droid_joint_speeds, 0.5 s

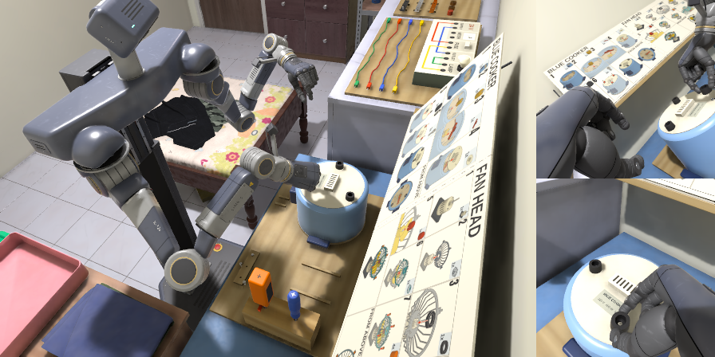R joints 18 61 -68 100 49 -70 61, 460 104 217, -18 47 -87, 94 34 -1, 11, tips 15 28 124, 15 61 125, 7 45 63, -10 43 56, -22 42 51. L joints 89 37 -25 110 101 -98 -39, 364 360 313, 50 -36 -79, -64 46 -62, 22, tips 15 -21 124, 15 -73 126, 7 -44 74, -10 -40 66, -21 -40 59. Torso joints 592. Base. Camera 758 -603 1003, -37 60 -71, 90 42 -10

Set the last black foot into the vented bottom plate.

[0.04, -0.08, -0.04, 0.00, -0.04, 0.06, -0.04, 1.00, 0.000, 0.000, 0.000, 0.000, 0.000, 0.000, 0.000, 0.000, 0.000, 0.000, 0.000, 0.000, 0.000, 0.000, 0.000, 0.00, 0.00, 0.00, 0.00, 0.00, 0.00, 0.00, 0.76, 0.000, 0.000, 0.000, 0.000, 0.000, 0.000, 0.000, 0.000, 0.000, 0.000, 0.000, 0.000, 0.000, 0.000, 0.000, 0.000, 0.000, 0.000, 0.000]
